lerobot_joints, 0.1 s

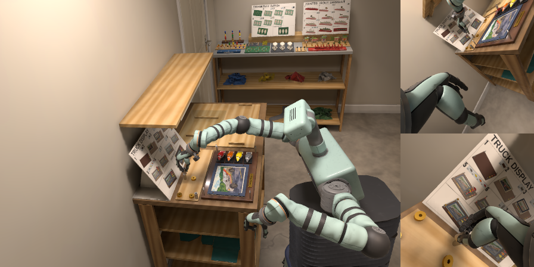R joints 121 39 -73 59 99 -105 99, 741 -101 96, 0 0 -100, 94 -35 0, 5, tips 12 29 105, 20 45 105, 5 49 106. L joints 115 117 -74 119 138 -75 17, 481 337 110, 0 0 -100, -82 57 0, 41, tips 13 -2 104, 12 -76 105, 5 -37 62. Torso joints 86. Base. Camera 630 1187 1085, 1 -85 -53, -99 5 -10
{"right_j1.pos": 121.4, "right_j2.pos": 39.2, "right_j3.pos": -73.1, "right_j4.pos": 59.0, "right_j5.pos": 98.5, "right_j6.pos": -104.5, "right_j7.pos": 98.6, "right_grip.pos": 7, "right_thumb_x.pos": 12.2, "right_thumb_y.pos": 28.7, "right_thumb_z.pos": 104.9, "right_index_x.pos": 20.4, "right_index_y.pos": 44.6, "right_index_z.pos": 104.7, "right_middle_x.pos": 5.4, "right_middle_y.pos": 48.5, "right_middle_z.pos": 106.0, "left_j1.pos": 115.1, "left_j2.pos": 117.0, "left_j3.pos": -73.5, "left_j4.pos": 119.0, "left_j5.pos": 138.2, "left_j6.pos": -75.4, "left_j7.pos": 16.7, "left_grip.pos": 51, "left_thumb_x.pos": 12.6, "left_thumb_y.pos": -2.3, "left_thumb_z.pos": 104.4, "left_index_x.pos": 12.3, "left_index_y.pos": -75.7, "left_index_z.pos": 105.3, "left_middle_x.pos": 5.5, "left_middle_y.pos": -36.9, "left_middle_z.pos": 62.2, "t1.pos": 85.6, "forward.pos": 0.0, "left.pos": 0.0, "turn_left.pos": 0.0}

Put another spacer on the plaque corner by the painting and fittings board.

{"right_j1.pos": 122.8, "right_j2.pos": 38.9, "right_j3.pos": -73.0, "right_j4.pos": 60.3, "right_j5.pos": 100.3, "right_j6.pos": -106.7, "right_j7.pos": 100.5, "right_grip.pos": 0, "right_thumb_x.pos": 11.2, "right_thumb_y.pos": 34.7, "right_thumb_z.pos": 102.9, "right_index_x.pos": 19.4, "right_index_y.pos": 44.6, "right_index_z.pos": 104.7, "right_middle_x.pos": 5.4, "right_middle_y.pos": 43.5, "right_middle_z.pos": 104.0, "left_j1.pos": 115.1, "left_j2.pos": 117.1, "left_j3.pos": -73.5, "left_j4.pos": 119.0, "left_j5.pos": 138.3, "left_j6.pos": -75.4, "left_j7.pos": 16.6, "left_grip.pos": 52, "left_thumb_x.pos": 12.7, "left_thumb_y.pos": -1.7, "left_thumb_z.pos": 104.4, "left_index_x.pos": 12.2, "left_index_y.pos": -75.4, "left_index_z.pos": 105.3, "left_middle_x.pos": 5.5, "left_middle_y.pos": -36.9, "left_middle_z.pos": 62.3, "t1.pos": 85.6, "forward.pos": 0.0, "left.pos": 0.0, "turn_left.pos": 0.0}
